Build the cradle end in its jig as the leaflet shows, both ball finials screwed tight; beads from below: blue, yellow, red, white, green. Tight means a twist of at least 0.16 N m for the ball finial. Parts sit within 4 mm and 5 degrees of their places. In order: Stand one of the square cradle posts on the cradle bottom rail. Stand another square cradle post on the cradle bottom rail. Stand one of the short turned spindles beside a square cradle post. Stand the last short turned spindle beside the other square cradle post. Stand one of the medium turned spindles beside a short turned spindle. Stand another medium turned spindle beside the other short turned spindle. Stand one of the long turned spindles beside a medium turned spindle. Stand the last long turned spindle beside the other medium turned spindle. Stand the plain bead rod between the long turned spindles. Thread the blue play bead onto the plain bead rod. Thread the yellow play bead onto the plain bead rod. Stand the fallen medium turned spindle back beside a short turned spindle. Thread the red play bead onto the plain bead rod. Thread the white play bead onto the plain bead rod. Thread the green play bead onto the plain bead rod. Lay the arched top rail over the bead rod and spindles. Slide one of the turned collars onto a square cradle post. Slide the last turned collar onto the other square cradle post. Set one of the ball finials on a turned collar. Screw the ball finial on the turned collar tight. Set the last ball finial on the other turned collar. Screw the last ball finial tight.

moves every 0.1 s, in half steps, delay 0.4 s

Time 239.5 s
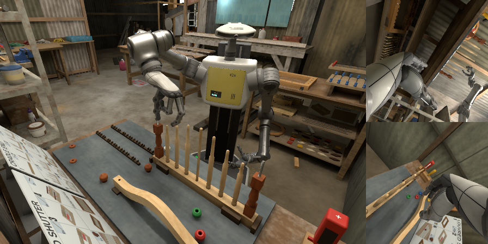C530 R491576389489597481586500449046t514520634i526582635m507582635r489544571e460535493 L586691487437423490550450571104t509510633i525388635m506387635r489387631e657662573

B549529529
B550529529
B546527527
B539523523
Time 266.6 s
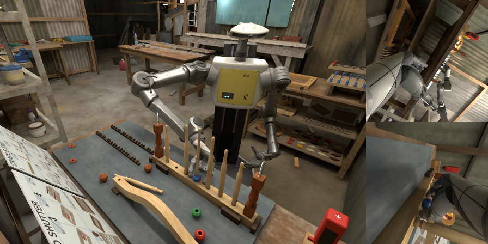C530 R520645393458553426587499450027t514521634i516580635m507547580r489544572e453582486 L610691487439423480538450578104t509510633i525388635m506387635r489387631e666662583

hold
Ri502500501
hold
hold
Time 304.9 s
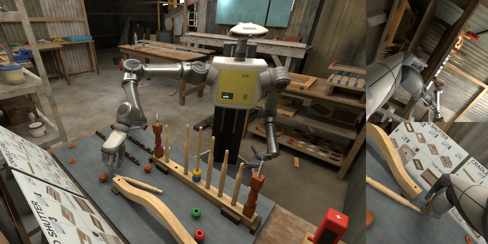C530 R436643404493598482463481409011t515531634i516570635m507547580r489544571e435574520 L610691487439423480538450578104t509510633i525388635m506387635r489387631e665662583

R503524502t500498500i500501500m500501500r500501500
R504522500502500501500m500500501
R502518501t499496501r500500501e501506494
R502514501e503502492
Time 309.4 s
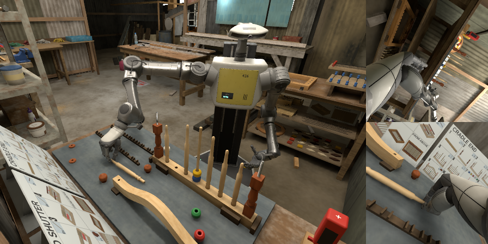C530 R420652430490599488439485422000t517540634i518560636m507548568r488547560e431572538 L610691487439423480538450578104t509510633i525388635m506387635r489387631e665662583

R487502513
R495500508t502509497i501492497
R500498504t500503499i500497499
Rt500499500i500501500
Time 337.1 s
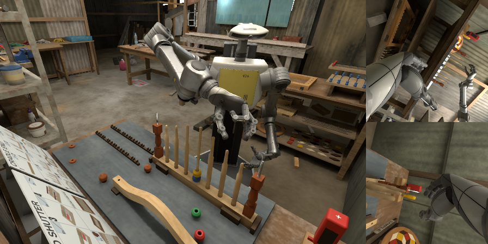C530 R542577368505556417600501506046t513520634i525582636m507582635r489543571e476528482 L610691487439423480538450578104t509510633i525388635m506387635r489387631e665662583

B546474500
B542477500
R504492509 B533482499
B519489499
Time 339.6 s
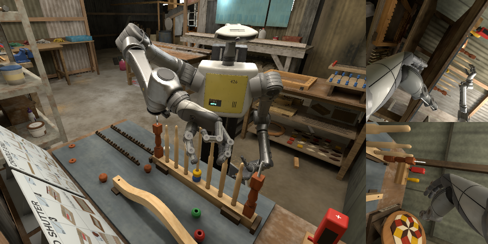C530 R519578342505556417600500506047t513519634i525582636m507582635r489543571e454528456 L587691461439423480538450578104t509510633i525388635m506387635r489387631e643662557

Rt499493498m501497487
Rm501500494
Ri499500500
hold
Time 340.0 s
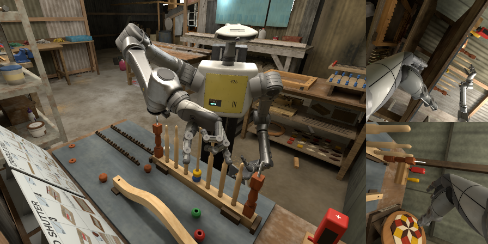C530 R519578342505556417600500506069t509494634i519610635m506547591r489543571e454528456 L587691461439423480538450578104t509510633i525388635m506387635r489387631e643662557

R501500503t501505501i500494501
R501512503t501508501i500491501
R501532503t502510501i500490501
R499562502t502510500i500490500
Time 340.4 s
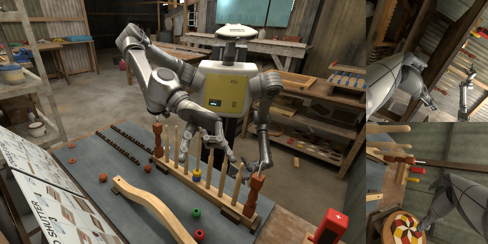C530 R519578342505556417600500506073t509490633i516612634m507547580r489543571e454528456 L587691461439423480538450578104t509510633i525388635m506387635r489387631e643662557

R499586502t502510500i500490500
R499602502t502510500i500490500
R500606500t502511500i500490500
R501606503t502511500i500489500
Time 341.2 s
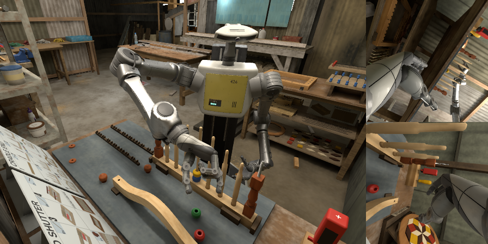C530 R518609342504556418600500506036t513515634i517586636m507547580r489543571e445554450 L587691461439423480538450578104t509510633i525388635m506387635r489387631e643662557

R501588503i500498500m500500501r500500501
R501562503t500508500i500491499m500500498r500501498
R501538503t500502500i499500500m499500500r500500499
R502516501i500503500m500500501
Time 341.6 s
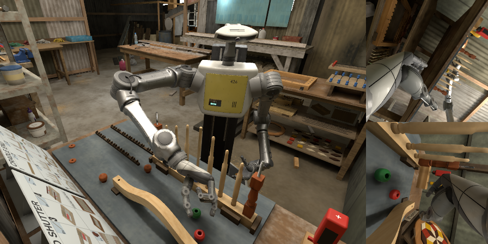C530 R518632342504556418600500506032t513517634i517582636m507547580r489543572e442576447 L587691461439423480538450578104t509510633i525388635m506387635r489387631e643662557

Rr500500501
Ri500502500
hold
hold
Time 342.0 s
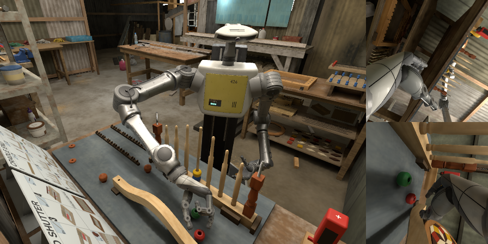C530 R518642342505556417600500506027t514520634i516580635m506547580r489543571e442586447 L587691461439423480538450578104t509510633i525388635m506387635r489387631e643662557

R501504503
R501512503
R501522503
R502530504498498499500
R502532504
R501530503
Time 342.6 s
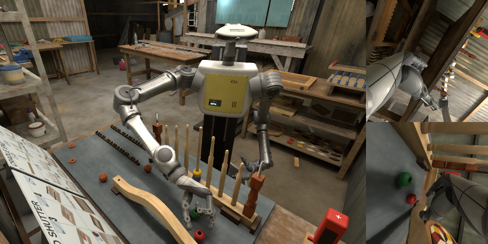C530 R518643342505556417600500506029t513519634i516582635m507547581r489544571e442587447 L587691461439423480538450578104t509510633i525388635m506387635r489387631e643662557

R502524501
R502516501
R499508502
hold
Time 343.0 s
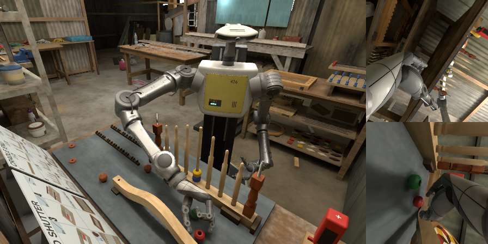C530 R519650342505556417600500507029t513519634i516582635m507547581r489544571e443594448 L587691461439423480538450578104t509510633i525388635m506387635r489387631e643662557

hold
Rt500502500i500499500
Rt501505500i500495500
hold
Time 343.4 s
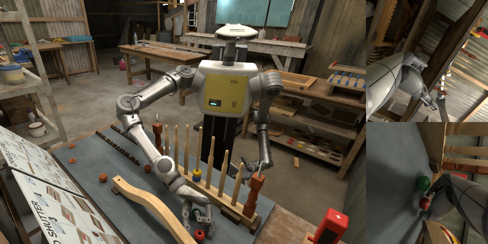C530 R519653342506556417600500507029t513519634i516582635m507547581r489544571e443596448 L587691461439423480538450578104t509510633i525388635m506387635r489387631e643662557

Rt501504500i500495500
Rt501503500i500495500
R502498501t501503500i500495500
Rt501503500i500495500
Rt501503500i500495500
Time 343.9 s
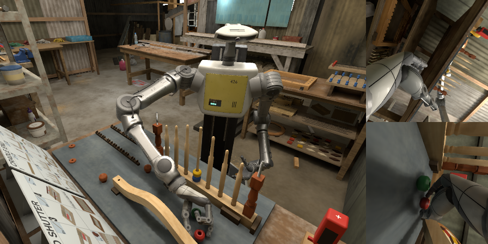C530 R519653342506556417600500507022t514524634i517577635m507547581r489544571e443596448 L587691461439423480538450578104t509510633i525388635m506387635r489387631e643662557

Rt500499500i500499500
Rt500504499i500495498m500500499r500500499
Rt501510498i501490497m500500496r500500497
Rt501513497i501488497
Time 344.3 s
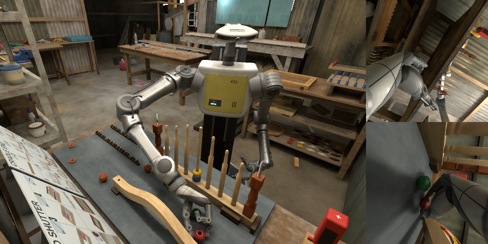C530 R519653342506556417600500507017t515527634i517573636m507547581r489544571e443596448 L587691461439423480538450578104t509510633i525388635m506387635r489387631e643662557

R501496503t501513497m500500497r500500497
R501492503t501513497m500500497r500500497
R499484502t501512498i502488497m500500497r500500497
R500470500t500512498m500500497r500500497
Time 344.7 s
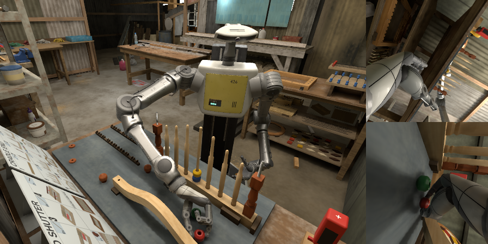C530 R519653342506556417600500507016t515527634i516571635m507547577r489544569e443596448 L587691461439423480538450578104t509510633i525388635m506387635r489387631e643662557

R502456501500502500500t500512498m500500497r500501497
R502438504500504500500t500512497m500500497r500501497
R500422504500506500500t500512497m500500497r500501497
R500404504500508500500t500512497m500500497
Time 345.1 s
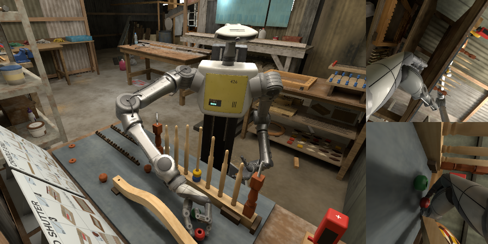C530 R518650342505556417600500507015t515528634i517571635m507547574r489544565e443594448 L587691461439423480538450578104t509510633i525388635m506387635r489387631e643662557

R500394504502510501500t500511497m500501497r500501498
R500390504502510501500t500511497
R500390504500510500500t500512497r500501499
R500396504500512500500t500512497
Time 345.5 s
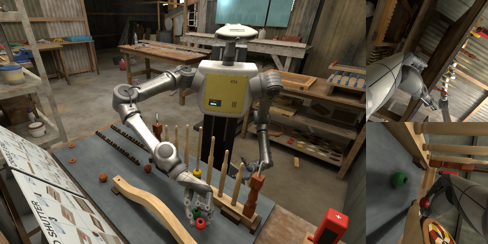C530 R518633342502555417600500502015t515528634i517571635m507547570r489545561e441580448 L587691461439423480538450578104t509510633i525388635m506387635r489387631e643662557

R501402503500514500500t500512498
R501410503500518500500t500512498
R501420503500522500500t500512497
R499432502500526500500t500512497
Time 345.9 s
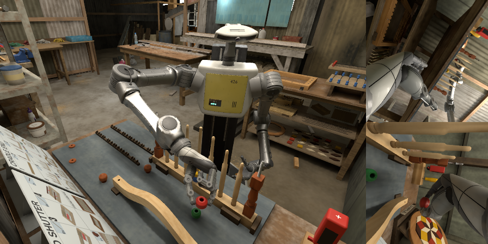C530 R518610343495556417600500494016t515528634i517571635m507548568r489546560e442559450 L587691461439423480538450578104t509510633i525388635m506387635r489387631e643662557

R501442503500530500500t500512497
R503450502500530500500t500511497
R506456501500528500500t500511497
R506462501500526500500t500512497
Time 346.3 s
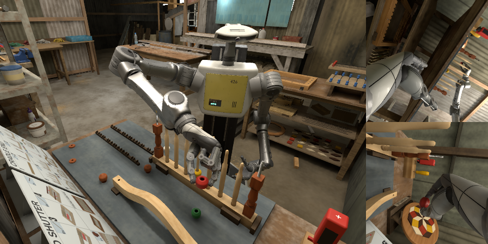C530 R517593343482556419597500478016t515528634i517571635m507548568r489546560e445545453 L587691461439423480538450578104t509510633i525388635m506387635r489387631e643662557

R510468504499524502500t500512497
R508476505499520502500t500512497
R508482510500514500500t500512497
R503488518500508500500t500512497
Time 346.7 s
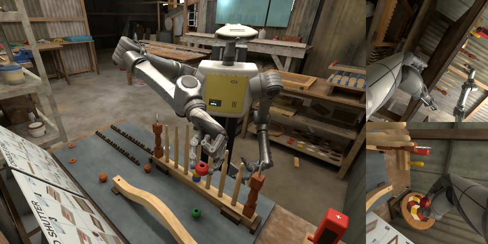C530 R517583343465556425590499457016t515528634i517571635m507548568r489546560e451537452 L587691461439423480538450578104t509510633i525388635m506387635r489387631e643662557

R497496524500506500500t500511498
R496500521t500511498
R498502515t500512497
Rt500512497
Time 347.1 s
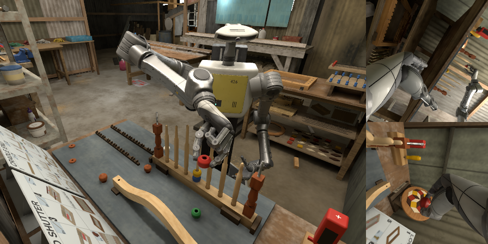C530 R518580345457556429585500447016t515528634i517571635m507548568r489546560e454533452 L587691461439423480538450578104t509510633i525388635m506387635r489387631e643662557

R500498504t500512497
Rt500512497
Rt500512497
Rt500512497
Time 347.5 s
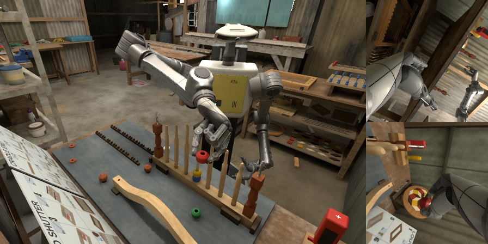C530 R517580348456556430584500446016t515528634i517571635m507548568r489546560e453533453 L587691461439423480538450578104t509510633i525388635m506387635r489387631e643662557

Rt500512497 B492499500
Rt500512497 B478497500
Rt500512497 B464494500
Rt500512497 B453492500
Rt500512497 B446491500
Rt500512497 B443491500
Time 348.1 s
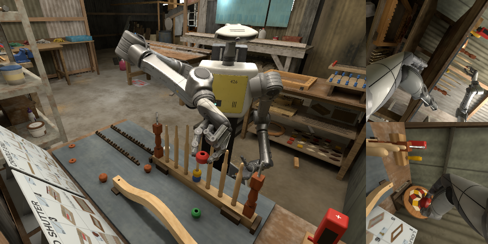C530 R517581351456557431584500446016t515528634i517571635m507548568r489546560e453533458 L588691464439423480538449577104t509510633i525388635m506387635r489387631e643662561

Rt500512497 B446492500
Rt499512497 B453493500
Rt499512497 B464495500
Rt499512497 B478497500
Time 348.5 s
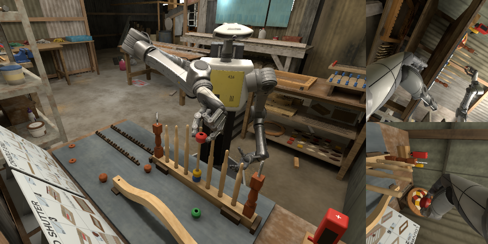C530 R518580376456556430584500446016t515528634i517571635m507548568r489546560e454533480 L589691488439423480538450578104t509510633i525388635m506387635r489387631e644662584

Rt499512497
Rt499512497
Rt499512497
Rt499512497
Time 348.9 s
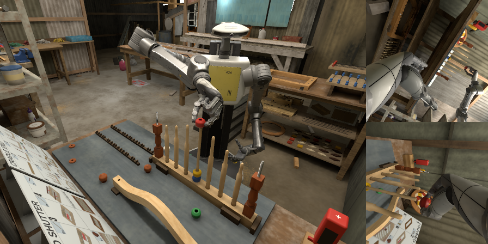C530 R519579393456556430584499446016t515528634i517571635m507548568r489546560e455533497 L589691505439423480538450578104t509510633i525388635m506387635r489387631e645662600

Rt499512497
Rt499512497
Rt499512497
Rt499512497
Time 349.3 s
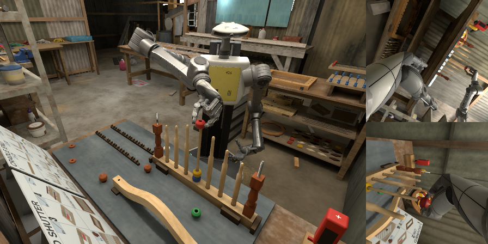C530 R519581391456556430584500446016t515528634i517571635m507548568r489546560e455533497 L589691504439423480538450578104t509510633i525388635m506387635r489387631e645662600

Rt499512497
R501498503t499512497
Rt499512497
Rt499512497
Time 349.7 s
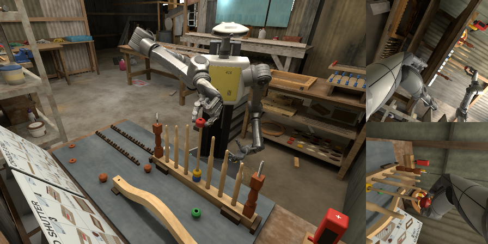C530 R519580392456556430584500446016t515528634i517571635m507548568r489546560e455533497 L589691504439423480538450578104t509510633i525388635m506387635r489387631e645662600

Rt499512497
Rt499512497
Rt499512497
Rt499510497i502489497
R501498506t498508498i501491498
R502500508t498507498i501492498
R504504509t498506499i500494499
R504508509t498506499m500500501r500500501
R503516507t498505499i501495499
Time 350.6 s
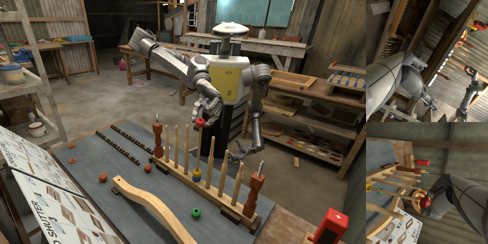C530 R519580392456556430584500446016t515528634i517571635m507548568r489546560e455533497 L589691504439423480538450578104t509510633i525388635m506387635r489387631e645662600

R500524504t498505499m500500502r500499502
R501530503t498505499
R499536502t498505499m500499502r500499502
R499542502t498505499
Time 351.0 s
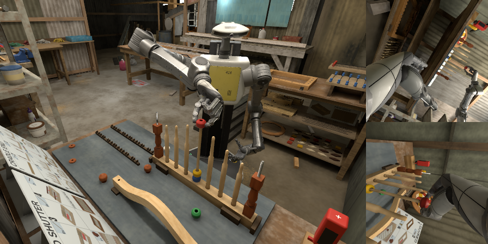C530 R520583394456556430584500446017t515527634i516572636m507548569r489546561e454535496 L589691504439423480538450578104t509510633i525388635m506387635r489387631e645662600

R499552502t498505499i500496499m500500502
R500566500t498505499m500500501r500500501e496546481
R500578500t498505499e497554479
R498588499t498505499e495564478
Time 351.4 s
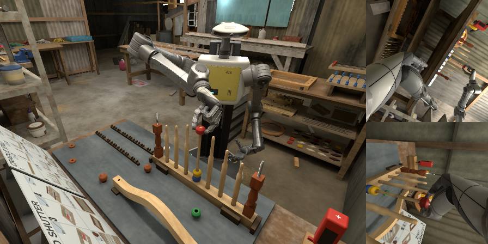C530 R520591394456556430584500446016t515527634i517572636m507547571r489545563e453540494 L589691504439423480538450578104t509510633i525388635m506387635r489387631e645662600

R497590501t498504499m500500501e494570480
R499588502t498504499e498572480
R499580502t498504499e497562486
R499564502t498505499
